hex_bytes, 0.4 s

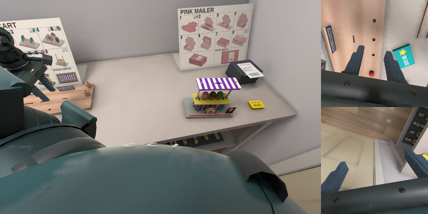R 442 135 14, 0 100 0, -67 0 74, 110. L -437 366 346, 1 100 0, 1 0 -100, 40. Base. Head 31 53. Camera 1277, 0 80 61, 100 0 0

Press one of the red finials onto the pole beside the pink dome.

80080080080080080000032D8018AD80C7FB80CA34800800800800800
